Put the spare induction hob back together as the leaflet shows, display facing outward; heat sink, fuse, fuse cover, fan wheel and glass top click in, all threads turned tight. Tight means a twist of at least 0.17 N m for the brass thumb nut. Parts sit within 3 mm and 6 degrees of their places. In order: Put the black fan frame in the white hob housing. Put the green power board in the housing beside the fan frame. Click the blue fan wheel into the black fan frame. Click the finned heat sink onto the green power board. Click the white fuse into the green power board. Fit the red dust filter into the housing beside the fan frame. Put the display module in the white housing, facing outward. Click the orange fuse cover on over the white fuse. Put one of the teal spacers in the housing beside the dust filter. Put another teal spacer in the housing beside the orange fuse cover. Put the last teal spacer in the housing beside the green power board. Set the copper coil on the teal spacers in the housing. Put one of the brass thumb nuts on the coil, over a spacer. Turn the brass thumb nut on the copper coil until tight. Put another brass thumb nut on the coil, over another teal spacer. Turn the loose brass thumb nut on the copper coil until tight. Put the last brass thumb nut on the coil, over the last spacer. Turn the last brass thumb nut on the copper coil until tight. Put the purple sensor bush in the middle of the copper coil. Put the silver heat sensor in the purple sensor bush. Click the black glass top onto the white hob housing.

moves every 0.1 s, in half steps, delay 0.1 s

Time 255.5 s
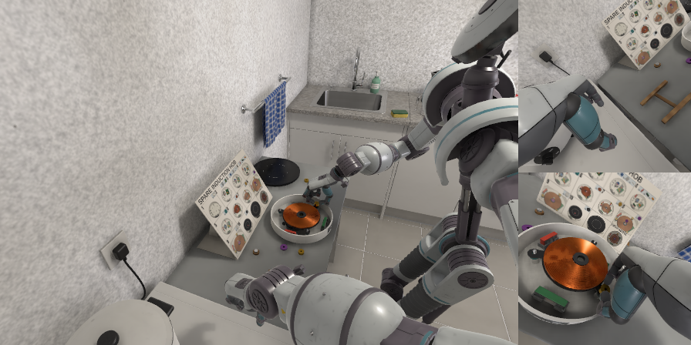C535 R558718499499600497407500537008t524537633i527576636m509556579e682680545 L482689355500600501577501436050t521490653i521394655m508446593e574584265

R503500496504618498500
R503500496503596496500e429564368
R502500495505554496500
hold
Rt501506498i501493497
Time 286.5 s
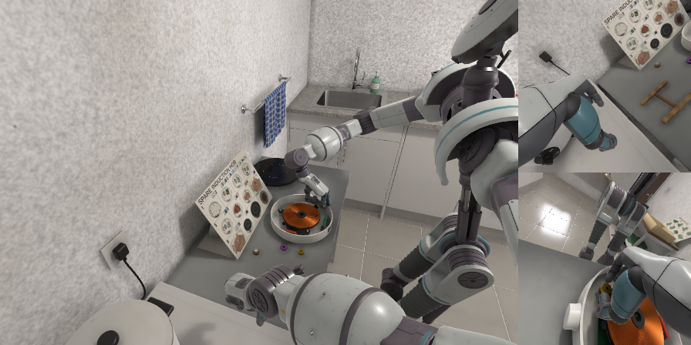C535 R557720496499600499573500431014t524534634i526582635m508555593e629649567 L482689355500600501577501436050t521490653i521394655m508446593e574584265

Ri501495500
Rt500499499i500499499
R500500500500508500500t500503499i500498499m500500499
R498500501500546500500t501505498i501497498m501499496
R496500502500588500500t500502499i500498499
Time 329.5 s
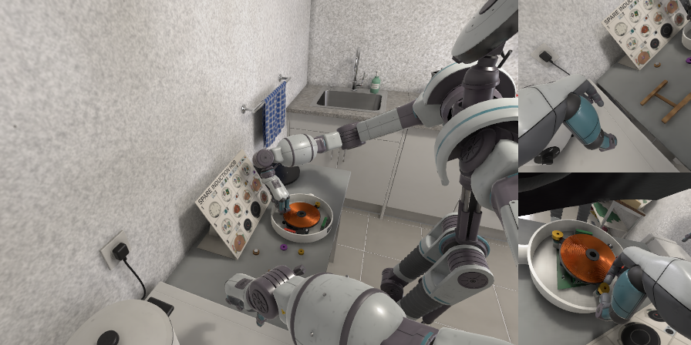C535 R514719492499600501542502409011t523533632i527575636m509554592e604658546 L482689355500600501577501436050t521490653i521394655m508446593e574584265

R502508508498602501500t502504500i501497498m500500496e601530541
R503504507495606503500i501496498
R502500504495604504500t501503499m500500496
R503500501497600504500t501504498i500495498m500500496
R504500498498596505500m500500496
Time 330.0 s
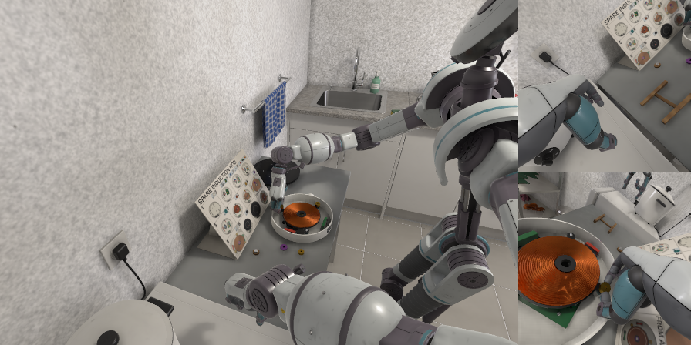C535 R514720494501600502465502406008t523536633i527575635m509554588e625665554 L482689355500600501577501436050t521490653i521394655m508446593e574584265

R505500496498592505500m500500496
R505500496498592505500
R505498496498592505500t502503499i501494498m500500496
R503500496500594504500
R501504497501600502500
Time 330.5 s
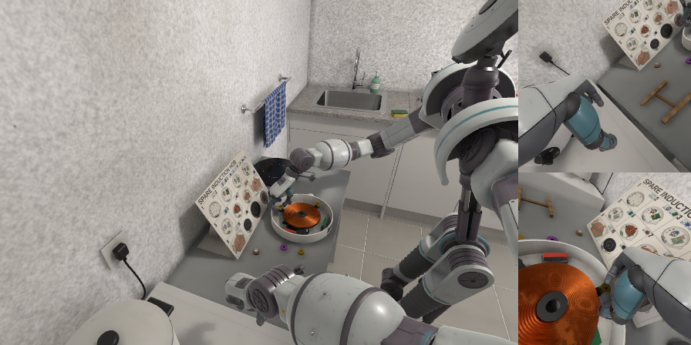C535 R515719495499600500405499470008t522536634i527575635m509554581e642674550 L482689355500600501577501436050t521490653i521394655m508446593e574584265

R503504496502606499500t503504497i501495498m500501498
R502504495502610499500
R499504494504610498500
R499504494504608498500
R499504494504608498500e436540360
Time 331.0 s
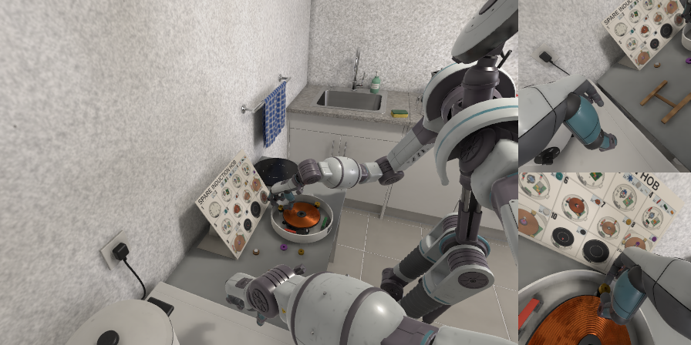C535 R516720495498600498419499558009t522535634i527575635m509555579e645694522 L482689355500600501577501436050t521490653i521394655m508446593e574584265

R497504495503608496500
R497502493503592496500
R497502493503554496500e449500433
R496500497
R498500501503504496500
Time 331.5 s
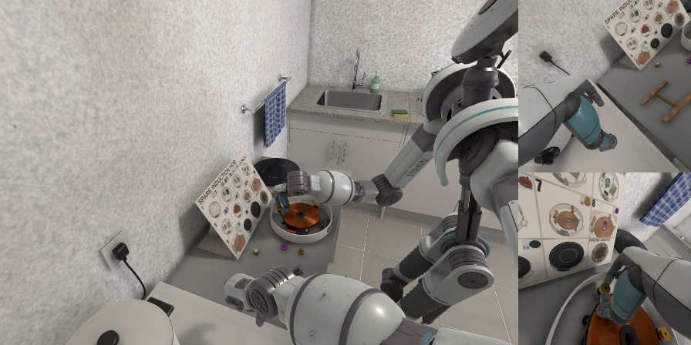C535 R516720494498600500475499597009t523536633i527575636m509555579e633700494 L481689355500600501577501436050t521490653i521394655m508446593e574584265

hold
hold
Rt500502499i500496498
R496498502t500501500i500499500
Rt500499500i500501500
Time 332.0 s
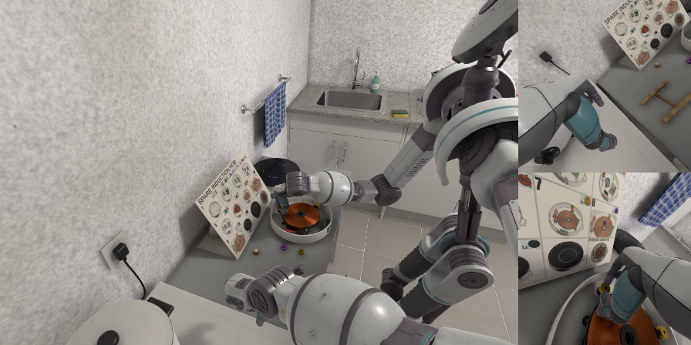C535 R516720494499600501476499597009t523536634i526575636m509555579e631700494 L482689355500600501577501436050t521490653i521394655m508446593e574584265

hold
Rt500499499i500501499
Rt501499499
R500500500500504500500t501496500i500504500
R500502500500502500500t501495499i499507500m500499506
R498502501499464498500t501496499m500500507
R498502501499420498500t501501500m500500507e554492596
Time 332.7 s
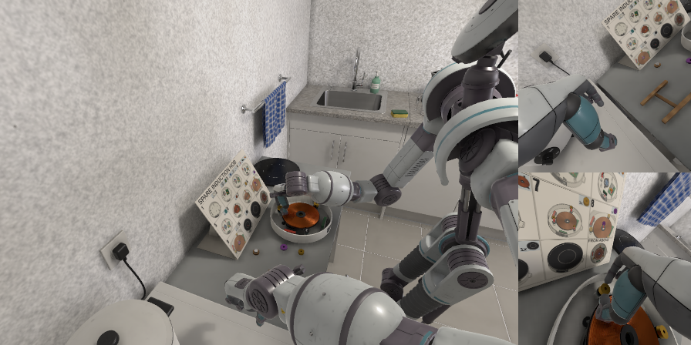C535 R516720494499600501477499597017t523530633i526580635m509555580e631699493 L482689355500600501577501436050t521490653i521394655m508446593e574584265

R500502504500396500500t501503500m500500507
R500502504500390500500t500504500m499499506
R498504501497390499500m499500505e552452639
R496506500496390497500
R496506500496390497500m500500501
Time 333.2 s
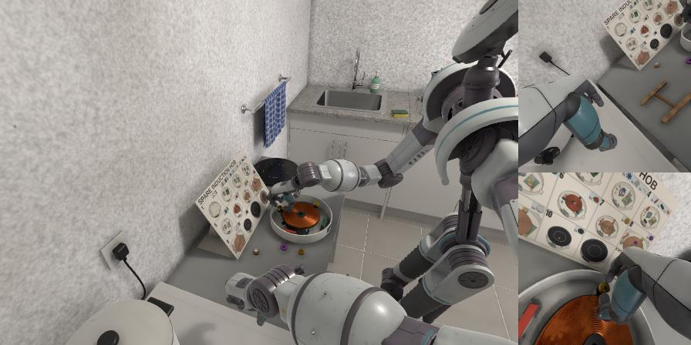C535 R516720495500600503417498556016t524532633i526582634m508554591e644693522 L482689355500600501577501436050t521490653i521394655m508446593e574584265

R497506499495392498500i499502502
R498506501495396498500
R498506501495402498500i499503502
R498506501496406497500
R497506499497408495500i500501501
